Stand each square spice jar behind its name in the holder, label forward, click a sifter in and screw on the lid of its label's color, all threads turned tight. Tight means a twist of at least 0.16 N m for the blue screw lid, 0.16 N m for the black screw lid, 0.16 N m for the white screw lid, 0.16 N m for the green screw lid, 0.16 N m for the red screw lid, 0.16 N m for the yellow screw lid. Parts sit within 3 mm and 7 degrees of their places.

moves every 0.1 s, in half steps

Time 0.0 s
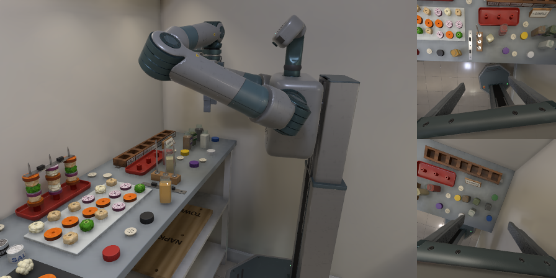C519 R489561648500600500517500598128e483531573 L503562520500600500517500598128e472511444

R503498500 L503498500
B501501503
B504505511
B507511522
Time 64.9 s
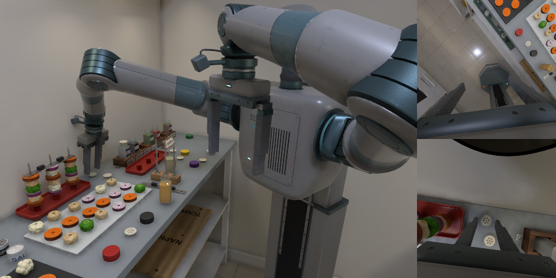C519 R380635528483598506534500594050e425522461 L516562392500600500439500579128e552511318

hold
hold
R502510499
R500520500e494514505
R500526500e492516506
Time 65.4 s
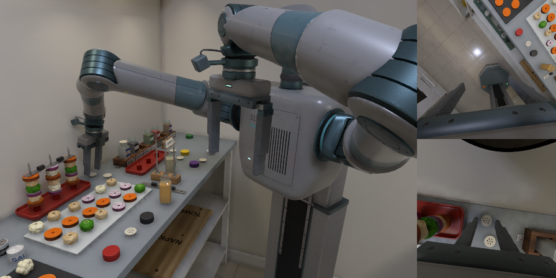C519 R380636528483598506534500594050e425523462 L516562392500600500439500579128e552511318

R500526500
hold
R503508500
hold
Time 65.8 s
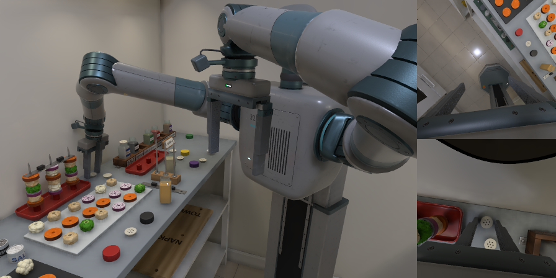C519 R379640528483598506534500594050e424525463 L516562392500600500439500579128e552511318

R503498500500500500482
hold
R503498500
hold
hold
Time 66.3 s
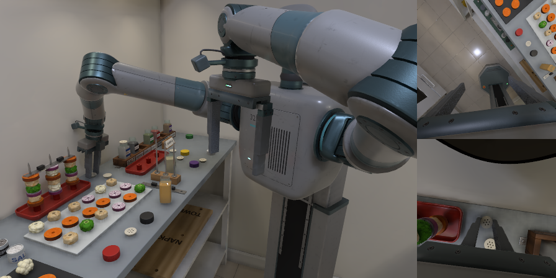C519 R379640528483598506534500594035e424525463 L516562392500600500439500579128e552511318

R503498500500500500496
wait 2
R504476502
R506450505
R512412516
R521386532e525430506
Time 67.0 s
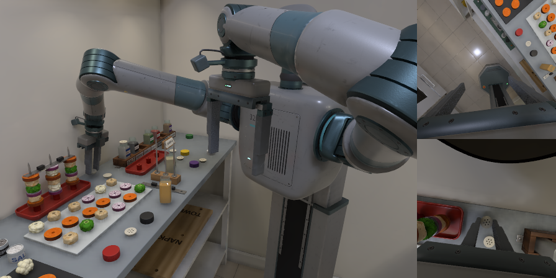C519 R380636529483598506534500594035e425522462 L515562392500600500439500579128e552511318

R535374554e525418524
R548380577
R563398600
R571418614
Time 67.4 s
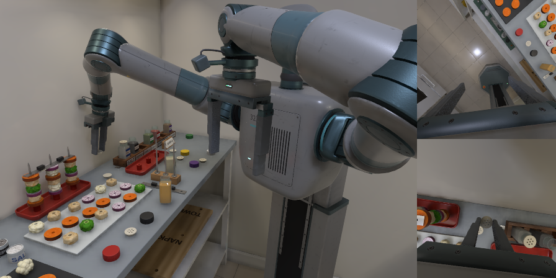C519 R386615539483598506534500594035e429508468 L516562392500600500439500579128e552511318

R578438627e501450592
R581454632e500456603
R584470635e498466614
R584484635
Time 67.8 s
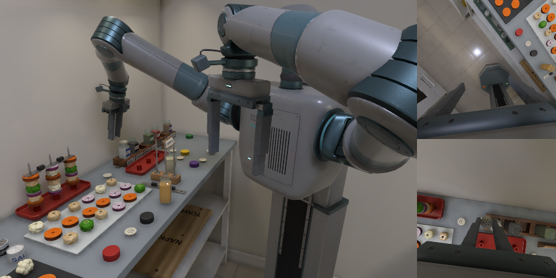C519 R398607560483598506534501594035e429500485 L516562392500600500439500579128e552511318

R577500622
R566512605
R548522574
R532528546
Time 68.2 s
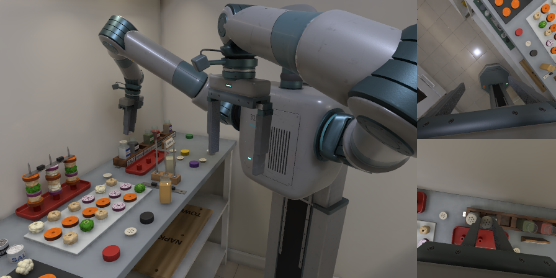C519 R408608578483598505534501594035e428499501 L516562392500600500439500579128e552511317

R517522522
hold
hold
hold
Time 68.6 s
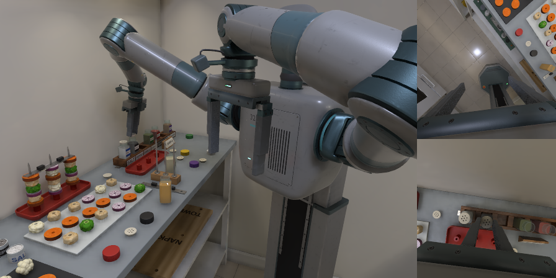C519 R410611581484598506534500594035e427501505 L516562392500600500439500579128e552511317

hold
R506506501
R506516501
R506520501
R504518502
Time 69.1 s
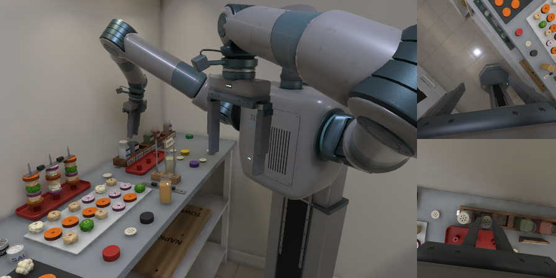C519 R410613581483598506534500594035e427502506 L516562392500600500439500579128e552511317

hold
R503504500500500500510
R503500498500500500508
hold
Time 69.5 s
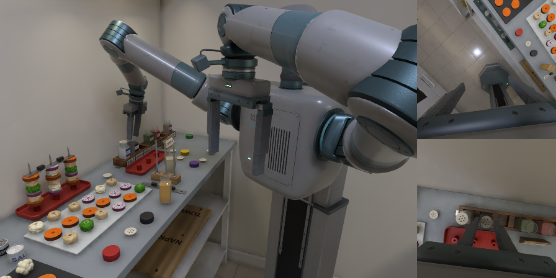C519 R410615581484598506534500594043e426502506 L516562392500600500439500579128e552511317

hold
R503494500
R503486500497500492500
R501478502492500483500
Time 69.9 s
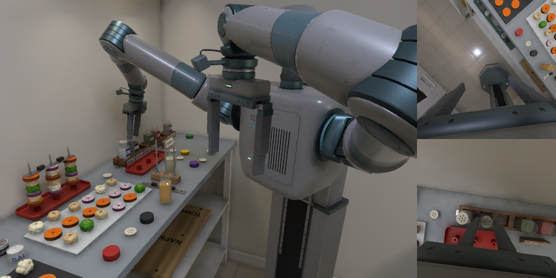C519 R410614581485599505534500594043e426503506 L516562392500600500439500579128e552511317

R502478499491500474500
R503486500490500473500e480536500
R504492499492500479500e485528504
Re492516503
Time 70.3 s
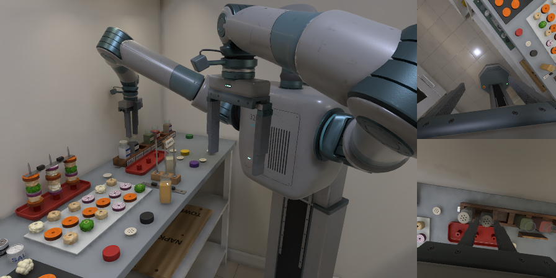C519 R410612581499600500534500594043e424507506 L515562392500600500439500579128e552511317

hold
hold
hold
R503498500500500500477
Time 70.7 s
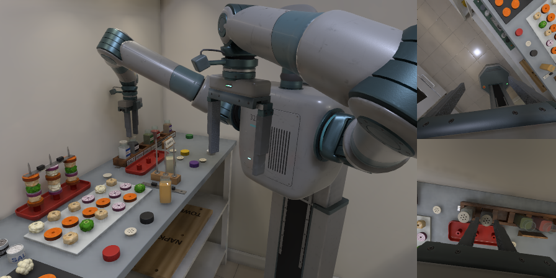C519 R410612581500600500534500594043e423508506 L516562392500600500439500579128e552511317

hold
hold
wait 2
R503506500
R502514499
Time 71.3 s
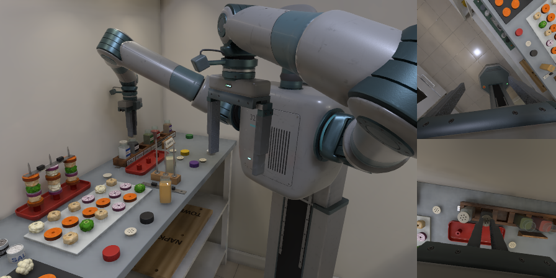C519 R410612581500600500534500594020e423508506 L516562392500600500439500579128e552511317

R502522499
R502524499
R503526500
R503534500
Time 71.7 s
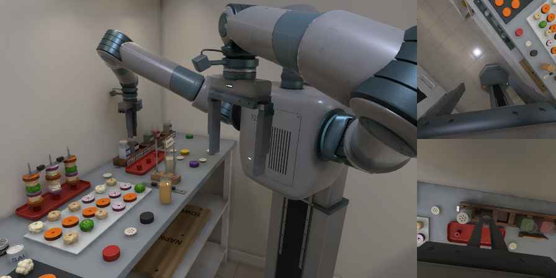C519 R410614581500600500534500594020e423510507 L516562392500600500439500579128e552511317

hold
R503534500
hold
hold
R512498496e505490494
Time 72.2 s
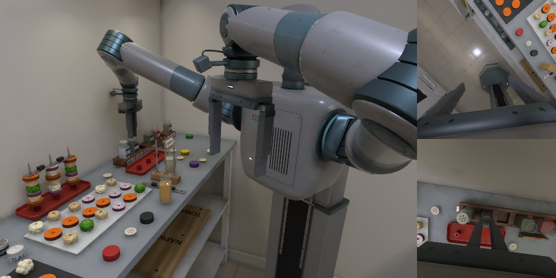C519 R410614581499600500534500594020e422510507 L516562391500600500439500579128e552511317

R527464490499500498519e514468482
R556436481e526446468
R583410470500500500540e535430456
R607402460500500500531e543424450
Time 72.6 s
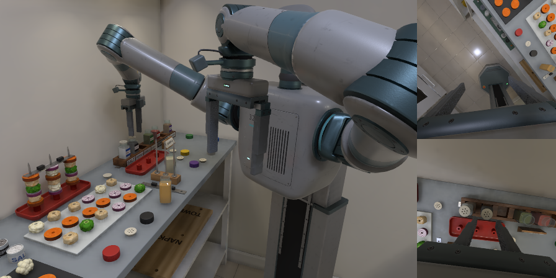C519 R416608579500600500534500594062e426503503 L515562393501600500439501579128e551511318

R618408454e546426448
R610422457e544436455
R598438464
R577458472
